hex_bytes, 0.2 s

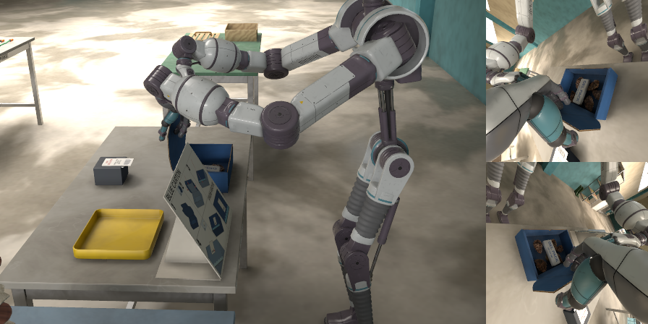R -255 698 2241, -35 93 -10, 49 9 -87, 67, tips 22 14 153, 34 102 155, 9 101 154. L -269 701 1929, -33 93 14, -59 -9 -81, 66, tips 21 -15 153, 33 -101 155, 9 -101 154. Base. Camera 942, 0 39 92, 100 1 0

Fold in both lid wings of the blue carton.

80D8257DA7F98149DA6F98008008008008008008008008008007D07E37FC7F862C725800800800800800800800800800800800800
